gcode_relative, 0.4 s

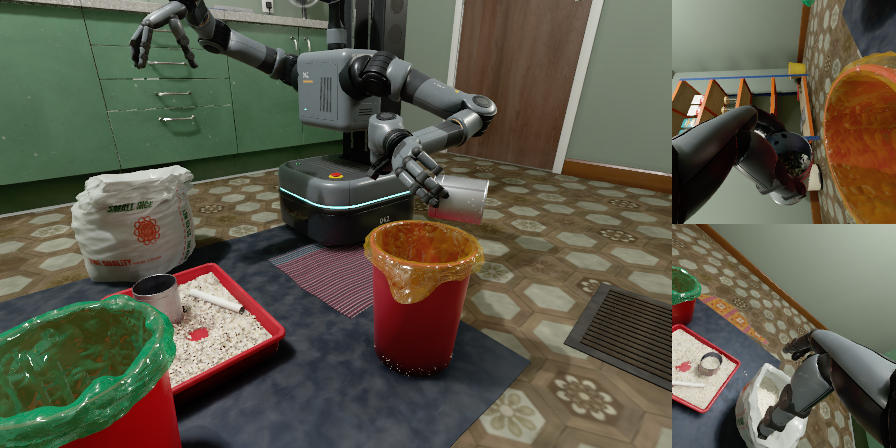R 593 43 593, 0 0 -100, 100 0 0, 96, tips 17 -13 122, 29 106 124, 6 107 125, -18 107 121. L 327 660 359, -23 81 -53, -86 -43 -28, 69, tips 17 -2 125, 27 -87 125, 6 -88 125, -14 -43 56. Camera 837 1020 556, -56 -73 -39, -79 61 -1

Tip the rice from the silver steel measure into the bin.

T2 G91 G1 X4.3 Y-8.6 Z-5.1 A11.0 B8.0 C-0.4 S54.0
